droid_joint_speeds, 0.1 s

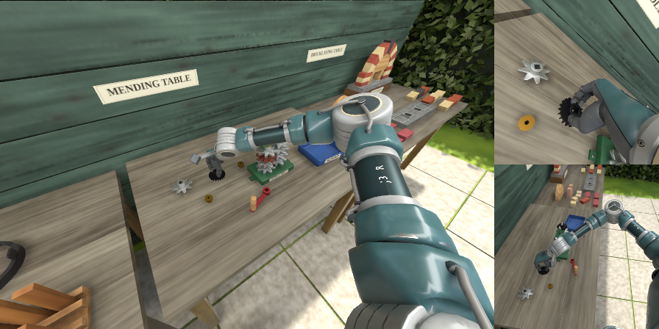R joints 101 39 -119 93 64 -43 59, 639 -114 79, 0 -1 -100, 98 20 0, 22, tips 15 29 124, 24 65 125, 5 66 125, -10 43 56, -22 42 51. Torso joints 628. Base. Head -23 42. Camera 131 -35 575, 68 -28 -68, -39 -92 0

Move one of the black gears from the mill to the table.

[-0.26, -0.10, 0.03, -0.12, -0.27, 0.07, 0.19, 0.92, 0.000, 0.000, 0.000, 0.000, 0.000, 0.000, 0.000, 0.000, 0.000, 0.000, 0.000, 0.000, 0.000, 0.000, 0.000, 0.000, 0.000, 0.000, 0.00, 0.00, 0.00]
